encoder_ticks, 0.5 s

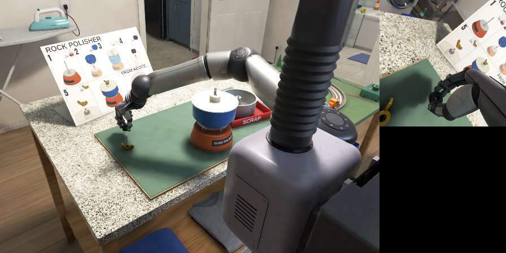R joints 105 16 57 72 -100 -43 58, 643 2 933, 1 0 -100, 99 16 1, 19, tips 13 21 105, 20 53 106, 5 54 105, -8 34 50. Torso joints 775. Base. Camera -136 346 1471, 66 -53 -54, -61 -79 3
3243,2227,2702,2866,915,1558,2708,19,13,21,105,20,53,106,5,54,105,-8,34,50,775,0,0,2048

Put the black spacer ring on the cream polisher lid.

3427,2489,2688,3184,911,1486,2702,4,14,34,101,19,46,104,5,49,104,-8,34,49,775,0,0,2048
